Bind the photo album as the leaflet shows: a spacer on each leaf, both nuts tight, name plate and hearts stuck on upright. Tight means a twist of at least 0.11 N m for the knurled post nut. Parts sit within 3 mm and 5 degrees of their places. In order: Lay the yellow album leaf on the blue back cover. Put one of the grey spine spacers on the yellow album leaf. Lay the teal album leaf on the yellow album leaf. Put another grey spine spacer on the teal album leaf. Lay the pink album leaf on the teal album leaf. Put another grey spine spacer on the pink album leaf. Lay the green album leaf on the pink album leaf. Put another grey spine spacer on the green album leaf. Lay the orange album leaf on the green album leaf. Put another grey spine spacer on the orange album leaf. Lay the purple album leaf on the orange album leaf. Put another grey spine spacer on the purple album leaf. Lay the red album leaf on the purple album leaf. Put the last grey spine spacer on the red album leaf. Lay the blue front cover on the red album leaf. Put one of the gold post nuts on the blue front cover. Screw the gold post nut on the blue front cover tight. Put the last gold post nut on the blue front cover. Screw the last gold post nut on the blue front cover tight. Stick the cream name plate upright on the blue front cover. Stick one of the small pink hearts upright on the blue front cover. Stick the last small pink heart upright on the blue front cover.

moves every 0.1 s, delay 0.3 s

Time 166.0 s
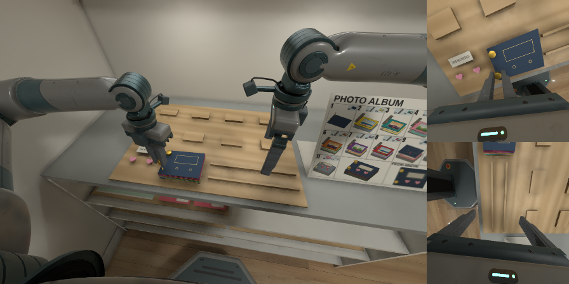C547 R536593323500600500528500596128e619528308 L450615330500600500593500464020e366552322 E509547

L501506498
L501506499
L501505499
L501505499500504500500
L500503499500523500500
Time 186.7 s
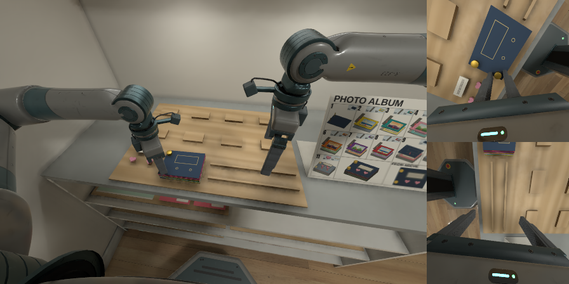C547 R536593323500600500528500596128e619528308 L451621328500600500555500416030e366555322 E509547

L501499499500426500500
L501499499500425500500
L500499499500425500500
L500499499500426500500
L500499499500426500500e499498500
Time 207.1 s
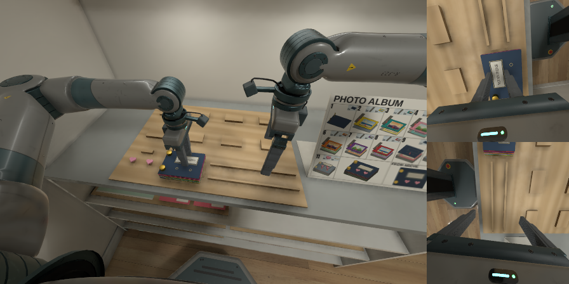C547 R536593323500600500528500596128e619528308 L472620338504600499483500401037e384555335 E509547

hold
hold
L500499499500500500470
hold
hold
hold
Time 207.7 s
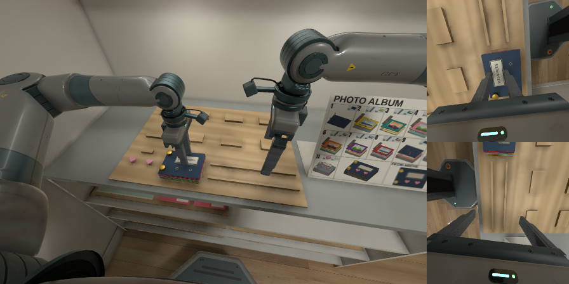C547 R536593323500600500528500596128e619528308 L472618338504600499483500401037e384553335 E509547

L500501499
L500504499
L500506499
L501507499
L501505499
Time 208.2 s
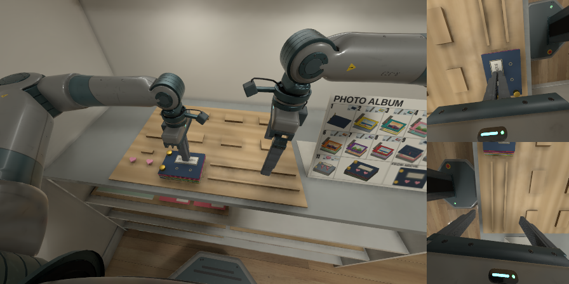C547 R536593323500600500528500596128e619528308 L472618338504600499483500401004e384553335 E509547

hold
L500502499
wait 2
L500499499
L499494499500499500500
L496487499500494500500
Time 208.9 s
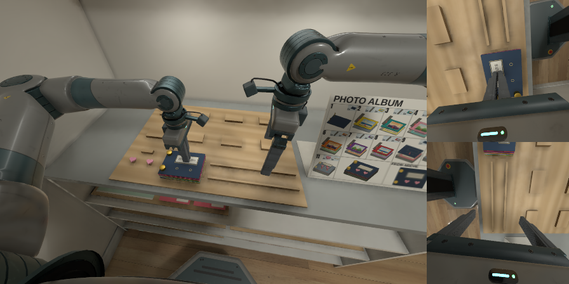C547 R536593323500600500528500596128e619528308 L472620338504600499483500401004e384555335 E509547

L490480500500485500500
L474483501499470501500
L456489503499455501540e461493474
L440497504498444501500e448495462
L431501504499439501500
L431504503499437501500
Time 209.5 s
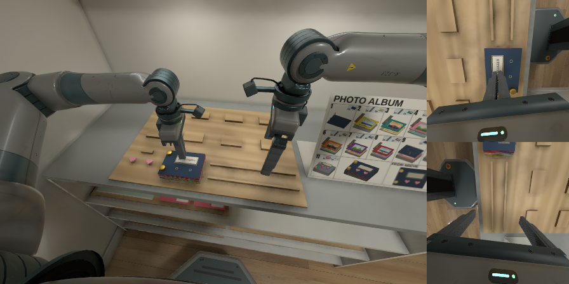C547 R536593323500600500528500596128e619528308 L469616338504600500498500400004e381552334 E509547

L436506503499437502500
L450509502498437502500
L464511502498440503500
L480509501499457502500
L491505500500475502500
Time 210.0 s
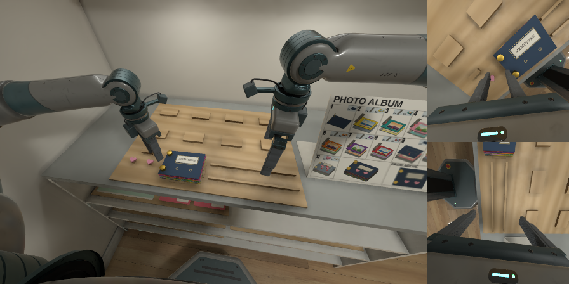C547 R536594323500600500528500596128e620528308 L441617340503600501577498437044e360552316 E509547

L497501499
hold
hold
hold
L501506499500498500500
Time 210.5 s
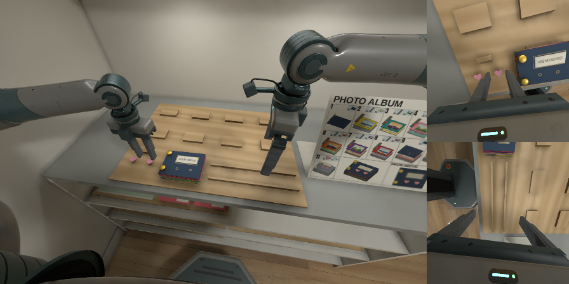C547 R536594323500600500528500596128e619528308 L434620341500600500598500478044e355554310 E509547

L502514499500496500500
L502519499500495500500e503506503
L501518499500495500500
L501513500
hold
hold
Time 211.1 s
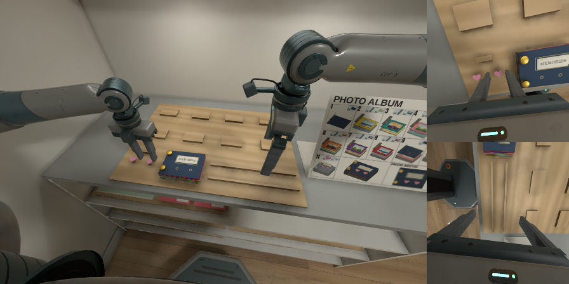C547 R536594323500600500528500596128e619528308 L434623341500600500598500482044e355555310 E509547

L501500499
hold
L501499499500500500475
hold
hold
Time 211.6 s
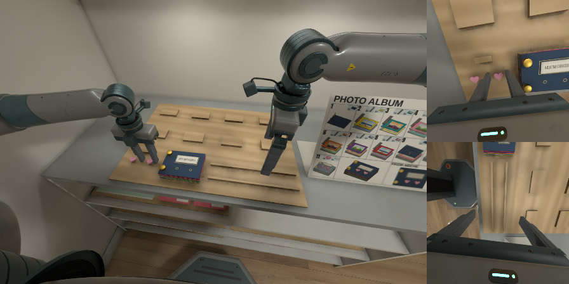C547 R536593323500600500528500596128e619528308 L434627341500600500599500485044e355556310 E509547

L500499499
hold
L500499499500500500493
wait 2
L501489499500500500504
L504478498
L517469494
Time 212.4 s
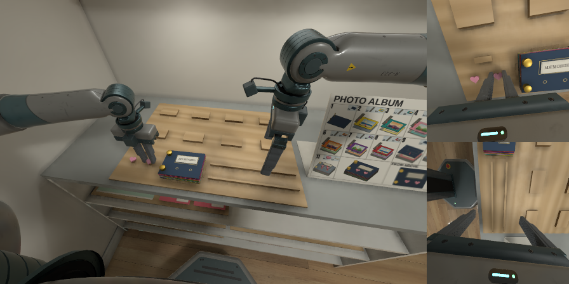C547 R536593323500600500528500596128e619528308 L434627341500600500599500485025e355556310 E509547

L532468489
L548476484
L558486481e545490544
L565493479
L567496479
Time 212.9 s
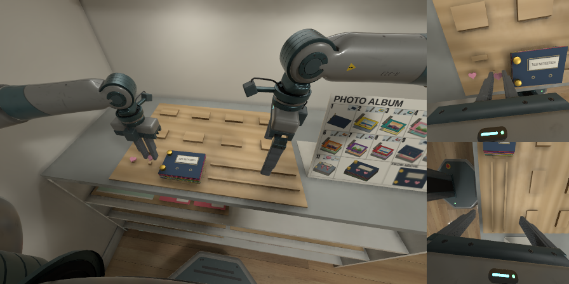C547 R536593323501600500528500596128e620528308 L439619340501600500599499485025e358553313 E509547

L564497479
L558498480
L547498484500501499500
L535498488
L521499492
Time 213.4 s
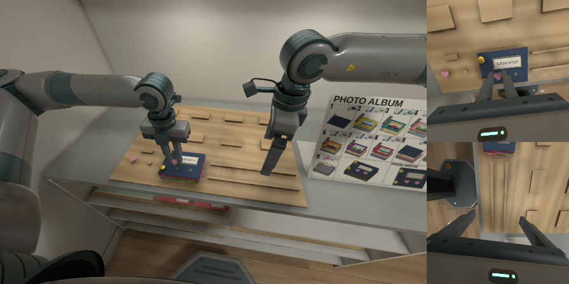C547 R536593323500600500528500596128e619528308 L465615332500600500599500485025e378550332 E509547

hold
hold
hold
L500499499
hold
